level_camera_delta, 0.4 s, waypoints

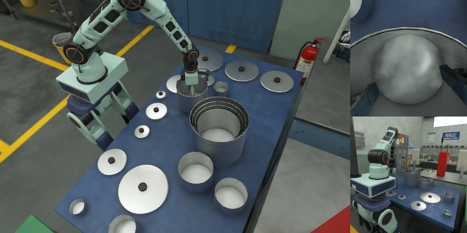R 11 899 880, 0 100 0, 4 0 -100, 114. Base. Camera 971, -7 77 64, 100 9 0

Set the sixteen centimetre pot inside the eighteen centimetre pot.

R500492500500500500506
